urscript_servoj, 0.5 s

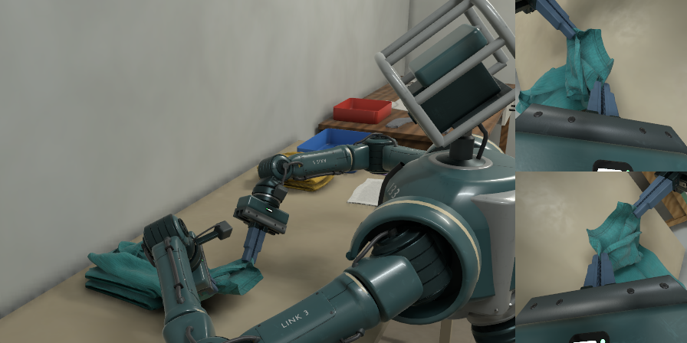R joints 80 44 -83 105 -72 58 -92, 444 -45 91, -3 66 -75, 58 62 53, 3. L joints 57 46 -52 104 99 -76 -95, 452 105 91, -1 -66 -75, -60 61 -53, 3. Torso joints 281. Base. Camera -121 1066 676, 42 -86 -30, -90 -44 0
servoj([1.4041, 0.7764, -1.4515, 1.8328, -1.2519, 1.0067, -1.6095]) # right
rq_move(247) # right
servoj([0.9958, 0.8109, -0.9024, 1.8234, 1.7251, -1.3318, -1.6599]) # left
rq_move(247) # left
set_torso([0.281])
set_base([0.000, 0.000, 0.0000])

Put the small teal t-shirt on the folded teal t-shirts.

servoj([1.4254, 0.7709, -1.4130, 1.7499, -1.1373, 1.0143, -1.3877]) # right
rq_move(248) # right
servoj([1.0382, 0.7882, -0.8674, 1.7366, 1.8031, -1.3393, -1.4017]) # left
rq_move(248) # left
